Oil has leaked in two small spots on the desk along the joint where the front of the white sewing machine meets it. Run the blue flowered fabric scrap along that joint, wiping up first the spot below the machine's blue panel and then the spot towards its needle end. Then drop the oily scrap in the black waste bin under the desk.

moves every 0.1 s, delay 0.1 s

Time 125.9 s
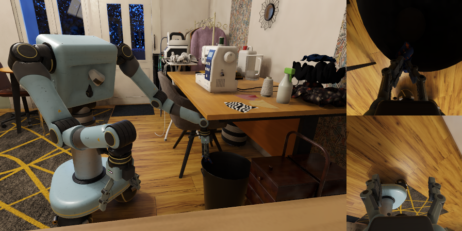C519 R457616381488599508440499420104e399576425 L551671540508599492490493401005e473583567

hold
hold
L498501502
L498503502
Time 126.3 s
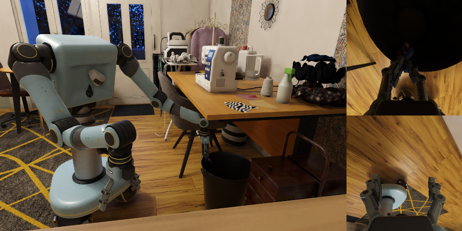C519 R457616381488599508440499420104e399576425 L551671540508599492490493401005e473583567

hold
L497502501500499500497
hold
L497501500500500500505
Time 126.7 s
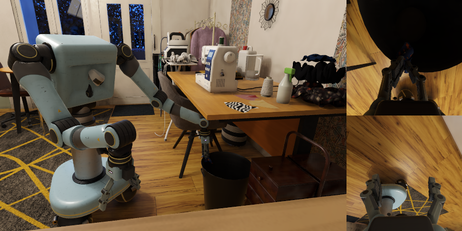C519 R457616381488599508440499420104e399576425 L551672541508599493490493401003e474583566

hold
hold
L497501502500499500496
hold
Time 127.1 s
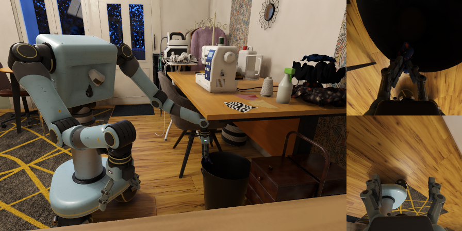C519 R457616381488599508440499420104e399576425 L551672540507599493490494401008e474583566

hold
hold
hold
hold
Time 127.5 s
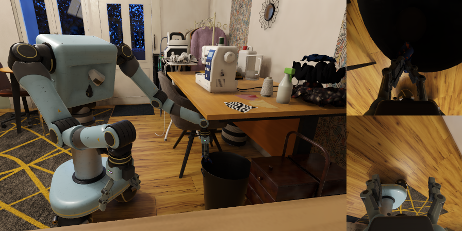C519 R457616381488599508440499420104e399576425 L551672541507599493490494401003e474583566

hold
hold
L497503501
L497505501
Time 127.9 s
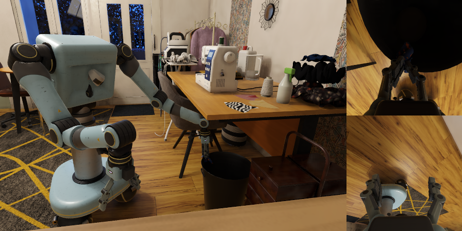C519 R457616381488599508440499420104e399576425 L551672541507599493490494401003e474583566

hold
L497505501
hold
hold
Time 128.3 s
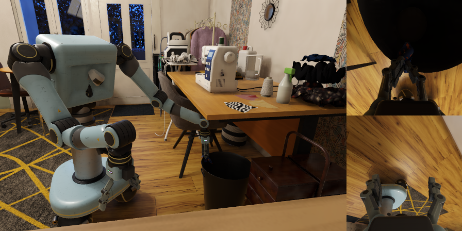C519 R457616381488599508440500420104e399576425 L551672541507600493490494401003e474583565

hold
hold
hold
hold
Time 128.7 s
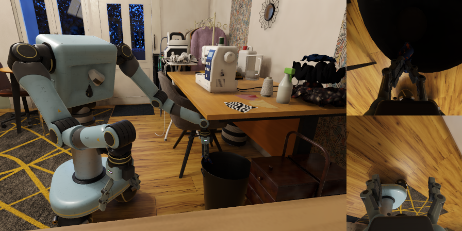C519 R457616381488599508440500420104e399576425 L551672541507600493490494401003e474583565

hold
hold
hold
hold
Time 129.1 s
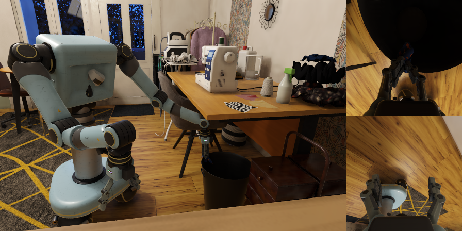C519 R457616381488599508440499420104e399576425 L551672541507600493490494401003e474583565

hold
hold
L497504495499500499540
L496503490499500499540
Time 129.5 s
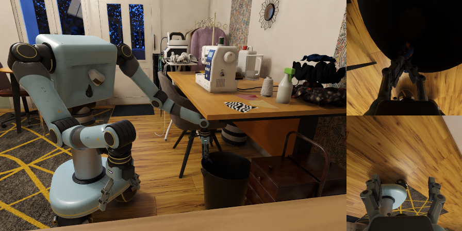C519 R457616381488599508440499420104e399576425 L551672541507600493490494401003e474583565

L495504487499500500540
L495503488499500500540
L495502489499500500528
L496502492
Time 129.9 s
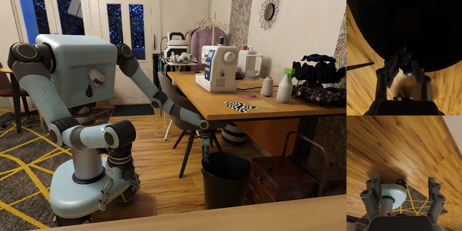C519 R457616381488599508440499420104e399576425 L551672536508599493490494401044e474583563

L496502496
hold
hold
hold
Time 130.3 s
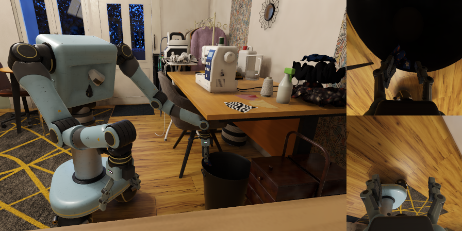C519 R457616381488599508440499420104e399576425 L551672534508599493490494401053e474584561

hold
L497495500
L499487499500500499500
L506478497502501496500
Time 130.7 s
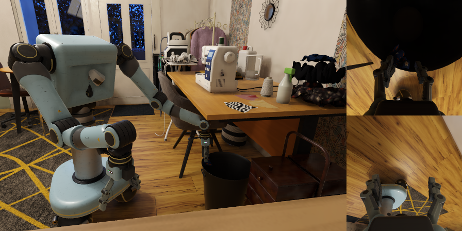C519 R457616381488599508440499420104e399576425 L551671534507599493490494401054e474584562

L511474494503501494500
L512477493503501493500
L509483494503501495500
L504490497502501497500
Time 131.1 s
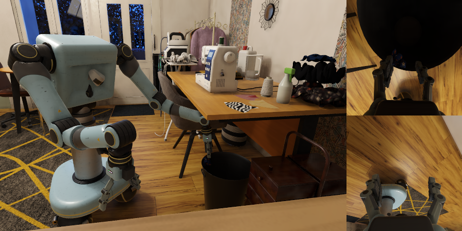C519 R457616381488599508440499420104e399576425 L555662531515599497488499401056e472585563

hold
L498500502
hold
hold
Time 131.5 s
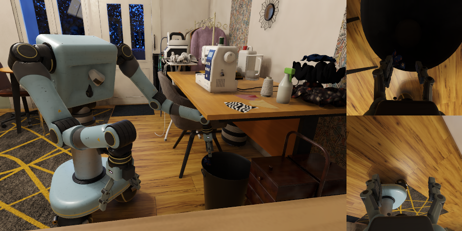C519 R457616381488599508440499420104e399576425 L556661530517599498487500401057e472585562

L499500503500505501510
L499500504501510502500
L500499506501514502500
L499499506501516503500
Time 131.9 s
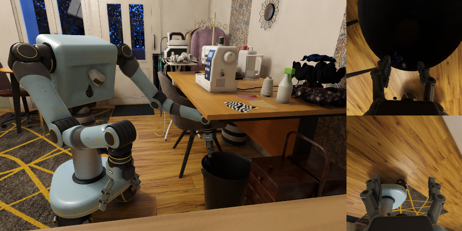C519 R457616381488599508440499420104e399576425 L556661531515599497478501403067e473584562

L499499506501517504500
L499499506501516504500
L499499506501514503500
L499498505501511502500
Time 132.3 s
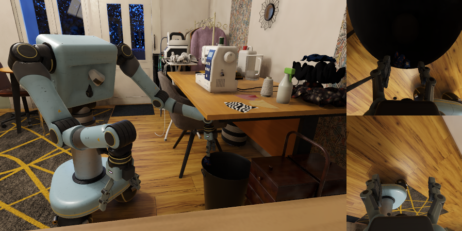C519 R457616381488599508440499420104e399576425 L557661533509600496456500410067e476582562

L498499503500506501500
L498499502
hold
hold
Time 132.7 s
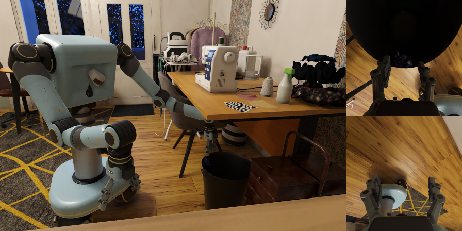C519 R457616381488599508440499420104e399576425 L557661534507600496449500414067e478580561

hold
R498503501 L497502502e509495486
R498512501e508501494 L497510502e509503486
R497526502501500501500e508512494 L496520503501500500500e509513487
R496540503502500503500e508519494 L497526502e510519486
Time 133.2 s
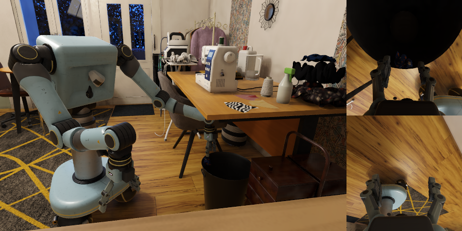C519 R457619381488599508440499420104e399578425 L557664534507600496449500414067e478582561

R494547504502500503500e508521494 L498528502e511520486
R494542504502500503500e508520495 L499524501e511519487
R494538505502500503500e508520494 L499521501e510519489
R495532504502500502500e509519494 L499517500e509521491
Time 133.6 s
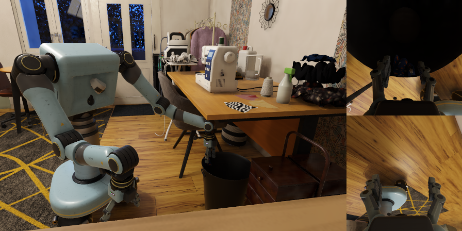C519 R455636382483598511440499420104e399590425 L556675534507600496449500414067e478592561

R496524503e508518494 L500511500e508520494
L501502500499500499500
R498501501500500500500
hold
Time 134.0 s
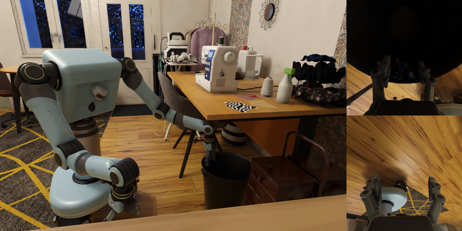C519 R454644383482598513440500420104e399600424 L557678533507600496449500414067e478602564

hold
R499502501
L498499501
hold
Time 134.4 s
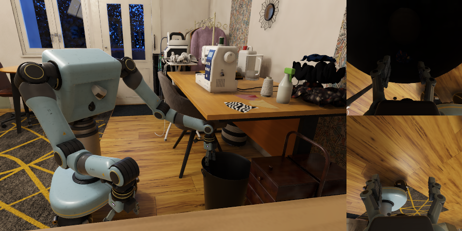C519 R454644383482597513440500420104e399599424 L557678534507600496449500414067e478601564

hold
hold
hold
hold
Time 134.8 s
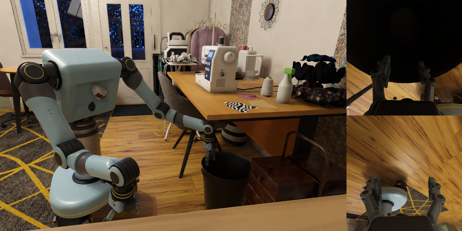C519 R454644383482597513440500420104e399599424 L557678533507600496449500414067e478601564

hold
hold
hold
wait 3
L499490501499499499500
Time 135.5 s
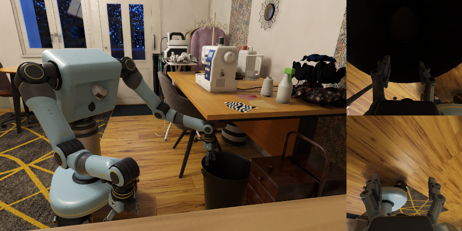C519 R454644383482597513440500420104e399599424 L557678534507600496449500414067e478601564

L499478501499499498500
L499465501498500496500
L498458501497500495500
L490456503497498494500
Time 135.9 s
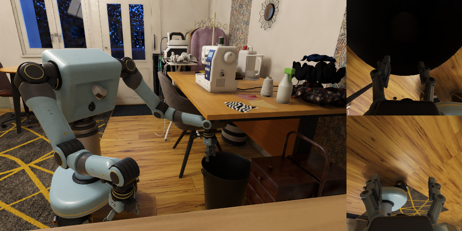C519 R454644383482597513440500420104e399599424 L557668533511599494449500414067e476602568

L479459506496497493500
L464471509496496492500
L454481512495495491500
L447489512495495491500
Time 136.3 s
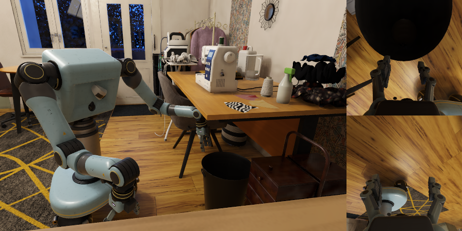C519 R454644383482597513440500420104e399599424 L547653535522597490452501412067e469601585

L446490513495495491500
L447491513495495492500
L451492513496495493500
L461494511497496494500
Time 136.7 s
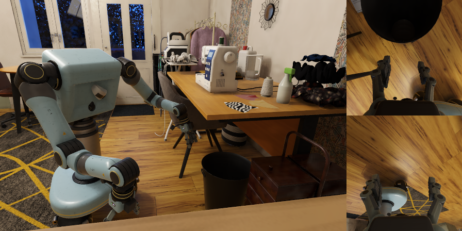C519 R454644383482597513440500420104e399599424 L526649539534593485459501409067e456592609

L474496508498497496500
L487498506
L495499504
hold
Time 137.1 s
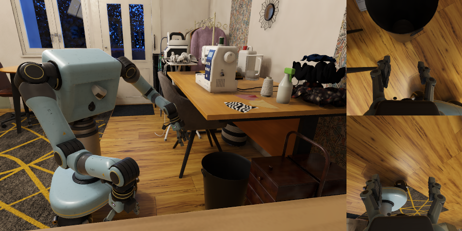C519 R454644383482597513440500420104e399599424 L516648540539591484462500408067e452584619

hold
L500499504500500499500
hold
hold
hold
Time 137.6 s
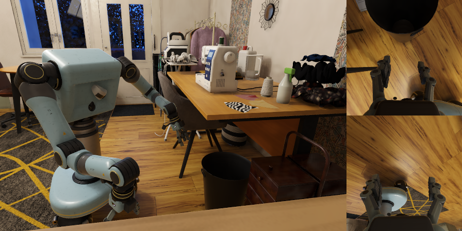C519 R454644383482597513440500420104e399599424 L516647541539591484462500408067e452584619

hold
hold
L500500504
hold
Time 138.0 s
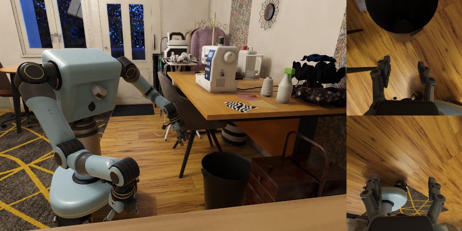C519 R454644383482597513440500420104e399599424 L516647541539591484462500408067e452584619

hold
hold
hold
hold
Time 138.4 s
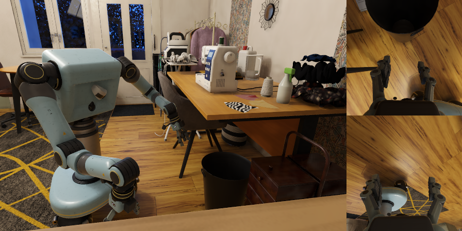C519 R454644383482597513440500420104e399599424 L516648541539591484462500408067e452583620

done
